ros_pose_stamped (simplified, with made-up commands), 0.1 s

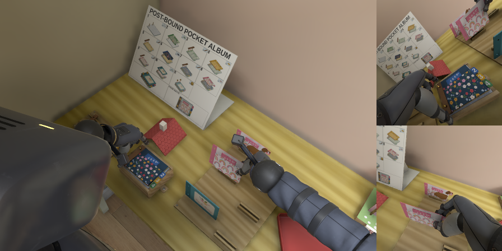R 522 -134 104, -4 43 -90, 95 -28 -17, 0, tips 15 38 124, 24 52 125, 7 53 125, -10 42 56, -22 41 51. L 439 187 77, 0 1 -100, -97 26 0, 65, tips 15 7 124, 15 -101 125, 7 -45 64, -10 -43 57, -22 -41 51. Base. Camera 61 -177 896, 54 26 -80, 45 -89 2
right_pose: {position: {x: 0.5216, y: -0.1337, z: 0.1038}, orientation: {x: -0.791, y: -0.570, z: -0.114, w: 0.189}}
right_gripper: {position: 0.0000}
right_thumb: {thumb_x: 0.0152, thumb_y: 0.0378, thumb_z: 0.1240}
right_index: {index_x: 0.0243, index_y: 0.0521, index_z: 0.1254}
right_middle: {middle_x: 0.0068, middle_y: 0.0533, middle_z: 0.1250}
right_ring: {ring_x: -0.0103, ring_y: 0.0419, ring_z: 0.0563}
right_little: {little_x: -0.0218, little_y: 0.0414, little_z: 0.0512}
left_pose: {position: {x: 0.4391, y: 0.1866, z: 0.0771}, orientation: {x: -0.609, y: 0.793, z: 0.003, w: 0.004}}
left_gripper: {position: 0.0655}
left_thumb: {thumb_x: 0.0149, thumb_y: 0.0074, thumb_z: 0.1244}
left_index: {index_x: 0.0151, index_y: -0.1014, index_z: 0.1251}
left_middle: {middle_x: 0.0066, middle_y: -0.0448, middle_z: 0.0637}
left_ring: {ring_x: -0.0098, ring_y: -0.0426, ring_z: 0.0566}
left_little: {little_x: -0.0217, little_y: -0.0414, little_z: 0.0512}
base: {forward: 0.0000, left: 0.0000, turn_left: 0.000}

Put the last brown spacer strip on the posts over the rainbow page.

right_pose: {position: {x: 0.5157, y: -0.1198, z: 0.1171}, orientation: {x: -0.800, y: -0.546, z: -0.061, w: 0.240}}
right_thumb: {thumb_x: 0.0170, thumb_y: 0.0514, thumb_z: 0.1194}
right_index: {index_x: 0.0223, index_y: 0.0455, index_z: 0.1229}
right_middle: {middle_x: 0.0055, middle_y: 0.0470, middle_z: 0.1221}
right_ring: {ring_x: -0.0105, ring_y: 0.0421, ring_z: 0.0560}
right_little: {little_x: -0.0214, little_y: 0.0414, little_z: 0.0511}
left_pose: {position: {x: 0.4412, y: 0.1927, z: 0.0919}, orientation: {x: -0.612, y: 0.791, z: 0.002, w: -0.002}}
left_gripper: {position: 0.0673}
left_thumb: {thumb_x: 0.0149, thumb_y: 0.0094, thumb_z: 0.1244}
left_index: {index_x: 0.0151, index_y: -0.1021, index_z: 0.1254}
left_middle: {middle_x: 0.0066, middle_y: -0.0450, middle_z: 0.0691}
left_ring: {ring_x: -0.0099, ring_y: -0.0408, ring_z: 0.0622}
left_little: {little_x: -0.0207, little_y: -0.0395, little_z: 0.0572}
base: {forward: 0.0001, left: 0.0000, turn_left: 0.000}
